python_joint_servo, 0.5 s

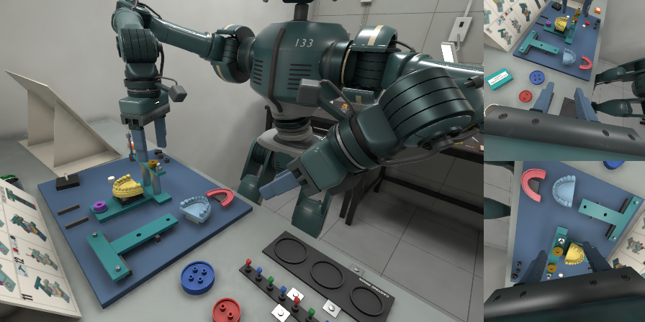R joints 110 30 -110 96 -74 79 127, 471 -113 1014, 1 0 -100, 91 42 1, 69. L joints 87 64 -86 99 128 -67 118, 461 197 1041, 0 -71 -71, -100 0 0, 41. Torso joints 412. Base. Camera 759 342 1249, -72 -52 -46, -60 80 3
right.servo_j([1.916, 0.516, -1.918, 1.680, -1.292, 1.372, 2.225])
right.gripper.move(0.069)
left.servo_j([1.515, 1.118, -1.495, 1.730, 2.226, -1.175, 2.051])
left.gripper.move(0.041)
torso.move(0.412)
base.move(0.000, 0.000, 0.000)

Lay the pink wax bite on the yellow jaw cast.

right.servo_j([1.778, 0.302, -1.904, 1.843, -1.444, 1.257, 1.754])
left.servo_j([1.516, 1.118, -1.495, 1.730, 2.225, -1.175, 2.052])
